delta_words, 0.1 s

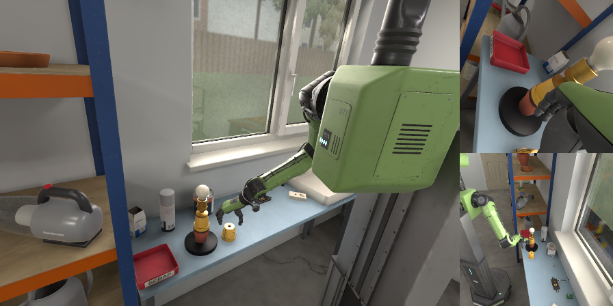R 47 660 836, 5 99 17, -100 3 8, 71, tips 15 4 124, 21 90 125, 4 90 125, -12 90 121. Base. Camera 812, 3 36 93, 100 -7 0

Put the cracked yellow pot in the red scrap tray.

R right 7 down 26 away 35 tipnear 5 cw 11 tipleft 2t500500500i500500500m500500500r500500500 B500500500
